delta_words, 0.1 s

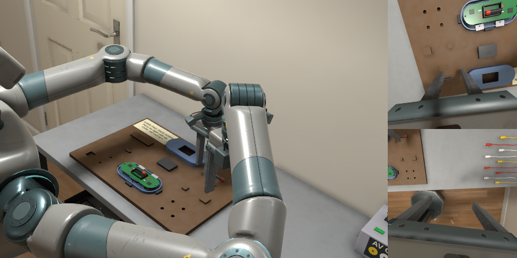R 120 667 746, 0 100 0, 59 0 -81, 128. L 98 877 1163, -1 100 -1, -71 0 70, 54. Base. Camera 945, 3 54 84, 100 -6 0

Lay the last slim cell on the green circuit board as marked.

R right 0 L right 44 down 8 away 3 tipaway 1 tipright 1 B500500500
